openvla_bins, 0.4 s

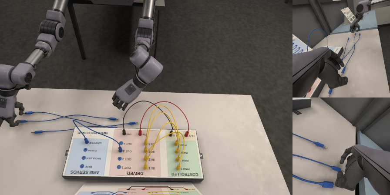R -584 96 919, -5 52 85, -18 84 -52, 12, tips 16 28 109, 23 65 109, 5 44 74, -11 40 66, -27 38 59. L -114 8 911, -25 42 87, 74 -50 45, 31, tips 15 -24 124, 23 -70 125, 5 -70 125, -13 -71 122, -33 -71 109. Base. Camera 839, 4 -61 -79

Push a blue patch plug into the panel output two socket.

127 141 142 127 127 126 31 128 128 128 128 128 128 128 128 128 128 128 128 128 128 128 128 128 128 128 128 128 83 128 128 128 128 128 128 128 128 128 128 128 128 128 128 128 128 128 128
